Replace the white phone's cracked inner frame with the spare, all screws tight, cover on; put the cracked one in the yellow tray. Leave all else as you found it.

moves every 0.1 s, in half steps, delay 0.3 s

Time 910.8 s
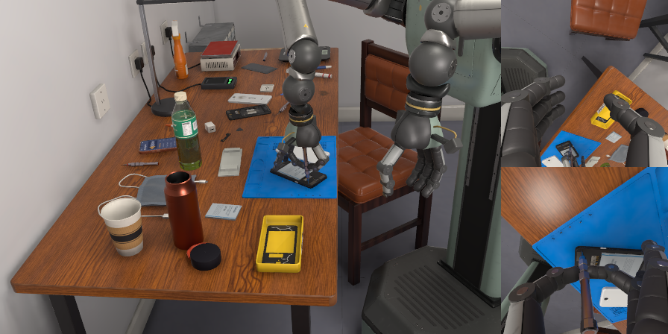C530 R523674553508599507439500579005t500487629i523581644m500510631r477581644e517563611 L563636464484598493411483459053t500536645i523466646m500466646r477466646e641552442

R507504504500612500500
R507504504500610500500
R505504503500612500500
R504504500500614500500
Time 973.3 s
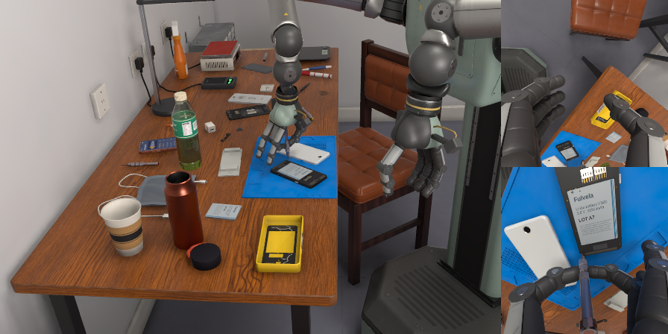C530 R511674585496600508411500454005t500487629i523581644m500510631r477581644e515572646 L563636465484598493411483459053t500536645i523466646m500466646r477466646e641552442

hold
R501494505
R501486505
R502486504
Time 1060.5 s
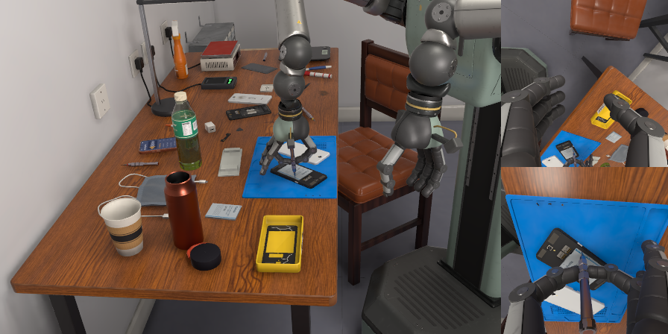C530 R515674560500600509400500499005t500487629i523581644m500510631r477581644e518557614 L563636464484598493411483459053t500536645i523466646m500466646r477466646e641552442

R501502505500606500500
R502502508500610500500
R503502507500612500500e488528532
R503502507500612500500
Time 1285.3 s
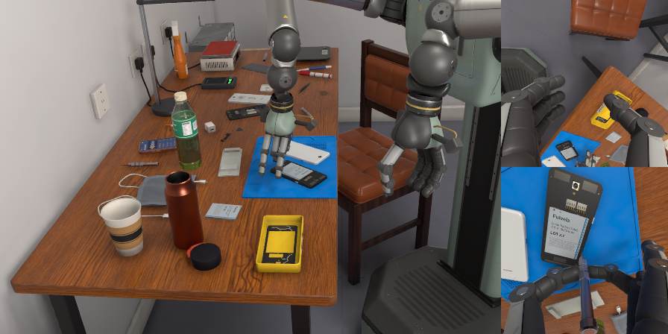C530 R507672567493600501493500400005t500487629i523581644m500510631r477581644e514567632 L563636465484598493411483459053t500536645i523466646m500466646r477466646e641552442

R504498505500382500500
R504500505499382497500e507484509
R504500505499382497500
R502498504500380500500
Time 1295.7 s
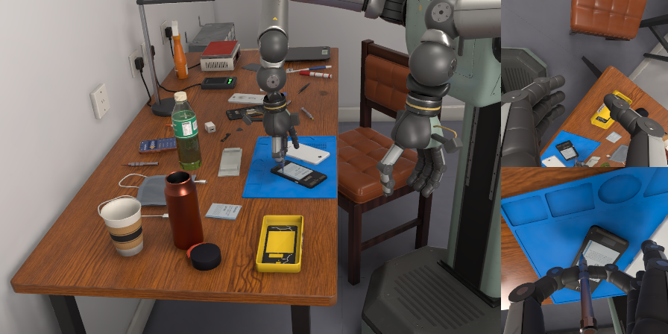C530 R508674569505600496555500584005t500487629i523581644m500510631r477581644e513574638 L563636465484598493411483458053t500536645i523466646m500466646r477466646e641552442

R505502499500620500500e499516506
R504502498500622500500
R502502497500620500500
R501502498500618500500
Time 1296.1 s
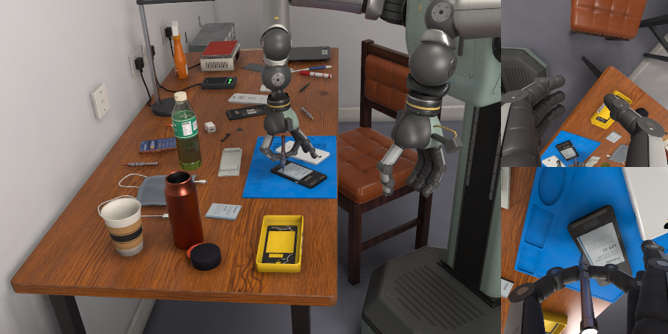C530 R509674568501600493598500521005t500487629i523581644m500510631r477581644e513578642 L563635465484598493411483459053t500536645i523466646m500466646r477466646e641552442

R501502498500620500500e498498480
R501502498501622498500e498480471
R498502499501620498500e500474469
R497502501500620500500e502470466
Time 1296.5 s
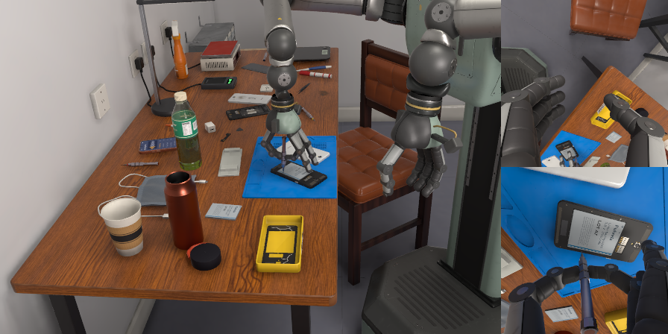C530 R509674567494600495570500428005t500487629i523581644m500510631r477581644e512580641 L563636465484598493411483459053t500536645i523466646m500466646r477466646e641552442

R497502501500618500500e501484468
R497502501500620500500e500486472
R498502503500622500500e500492477
R497502505500620500500
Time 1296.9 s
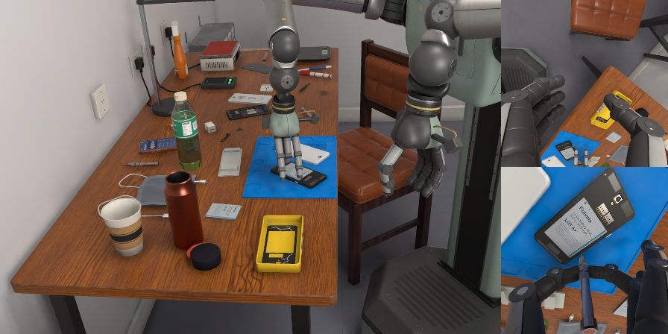C530 R508674567493600500500500400005t500487629i523581644m500510631r477581644e513574634 L563636465484598493411483459053t500536645i523466646m500466646r477466646e641552442

R497502505500620500500e500498481
R497502505500612500500e501492482
R500502504500570500500
R502502504500528500500
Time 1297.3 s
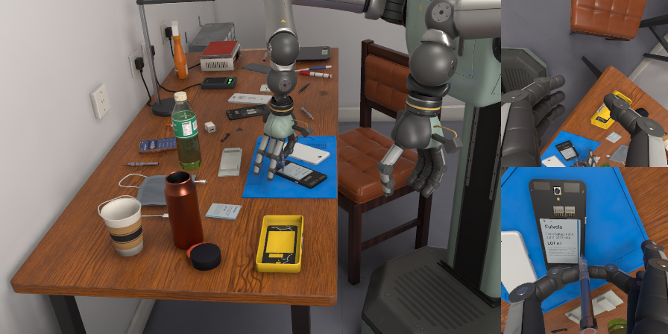C530 R507674567496600506416500446005t500487629i523581644m500510631r477581644e513573631 L563635465484598493411483459053t500536645i523466646m500466646r477466646e641552442

hold
hold
R501494503
R501486503500492500500
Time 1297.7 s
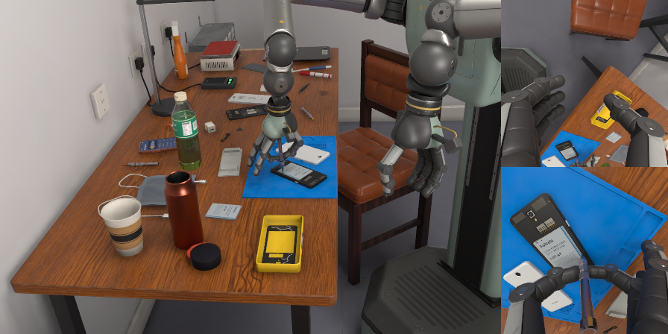C530 R507674568497600506406500465005t500487629i523581644m500510631r477581644e513572630 L563636465484598493411483459053t500536645i523466646m500466646r477466646e641552442

R500486500500450500500
R503494499500406500500e504482498
R505498499500386500500
R505498499498382499500
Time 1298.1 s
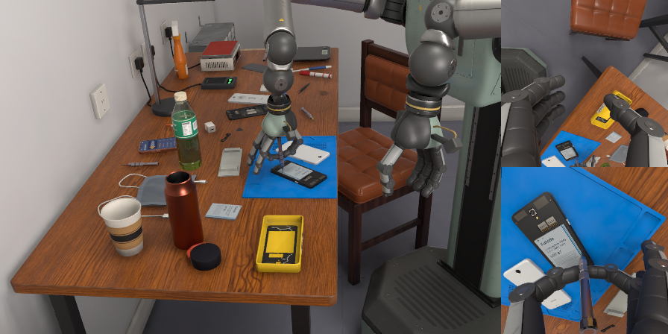C530 R507672568496600506413500451005t500487629i523581644m500510631r477581644e513571630 L563636465484598493411483459053t500536645i523466646m500466646r477466646e641552442

R504498500498382499500e507482509
R503498502500382500500
R506498501500380500500
R506498501500382500500e506484510
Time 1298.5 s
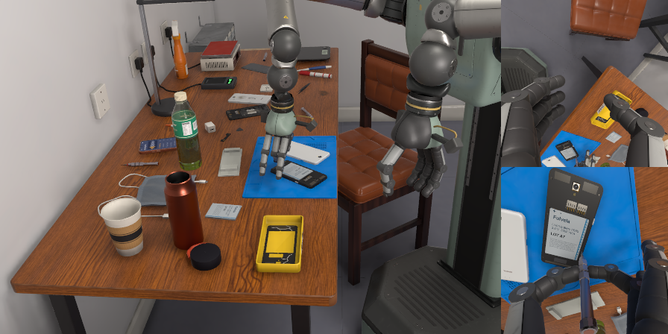C530 R507672567493600501481500402005t500487629i523581644m500510631r477581644e514567632 L563636465484598493411483458053t500536645i523466646m500466646r477466646e641552442

R505498503500382500500
R504498505500382500500e505484508
R501500505498382499500
R501498505498380499500e506484501
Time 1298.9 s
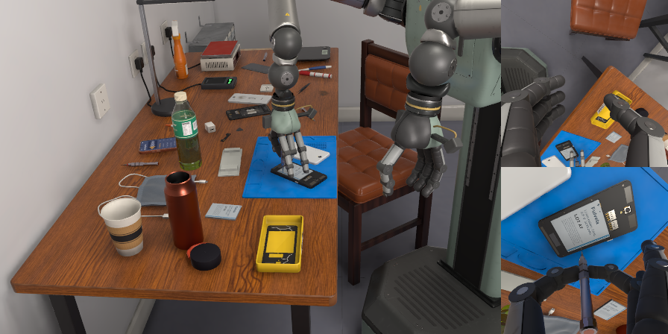C530 R508672567494600496565500424005t500487629i523581644m500510631r477581644e515563634 L563636465484598493411483459053t500536645i523466646m500466646r477466646e641552442

R501498505500380500500
R501498505500382500500
R501500505500386500500e500498493
R500498504500386500500e494514499
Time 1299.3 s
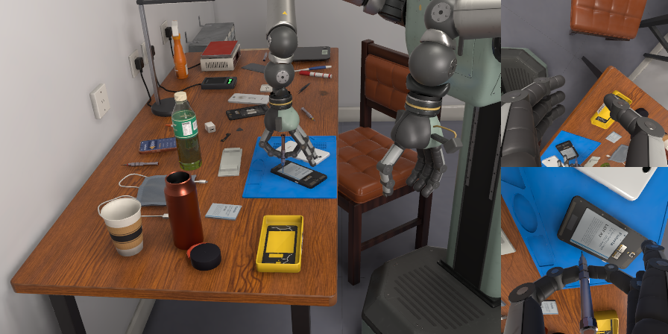C530 R509672568500600493600500503005t500487629i523581644m500510631r477581644e517560635 L563636465484598493411483459053t500536645i523466646m500466646r477466646e641552442

R500498504500384500500e493518496
R498500503498382499500e493518491
R498498503498382499500e493518489
R498498503500382500500e491522488
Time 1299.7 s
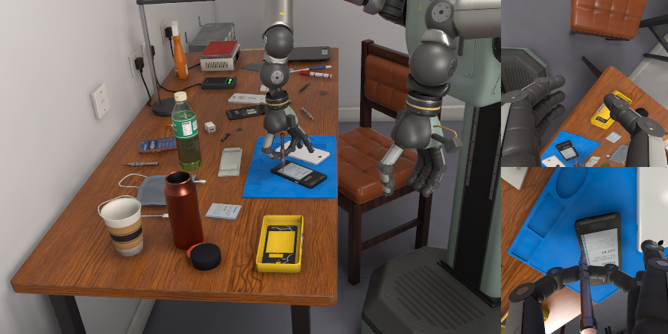C530 R509672569506600497553500585005t500487629i523581644m500510631r477581644e516561634 L563636465484598493411483459053t500536645i523466646m500466646r477466646e641552442

R497498501499382502500e494514483
R497500501500380500500e496508479
R497498501500382500500
R498498499500380500500e500500481
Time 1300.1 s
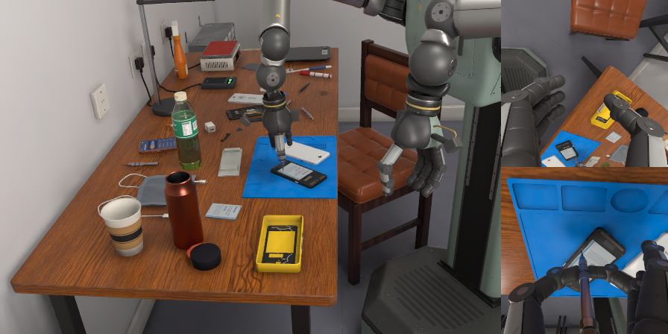C530 R508672569506600501478500598005t500487629i523581644m500510631r477581644e515564632 L563636465484598493411483459053t500536645i523466646m500466646r477466646e641552442

R499498497500382500500
R500500500500388500500
R498498499498426499500
R502498501500472500500
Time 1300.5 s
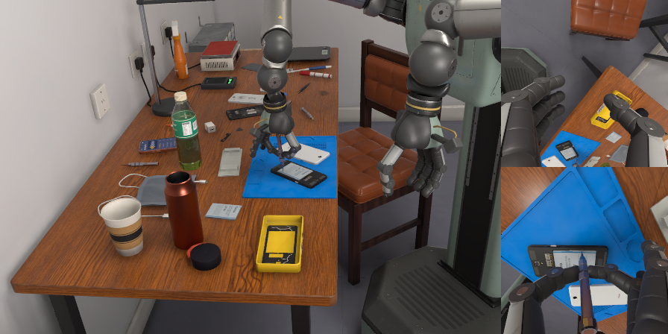C530 R507672568503600506411500545005t500487629i523581644m500510631r477581644e515564628 L563636465484598493411483459053t500536645i523466646m500466646r477466646e641552442

hold
R501498503500500500500
hold
R502500501
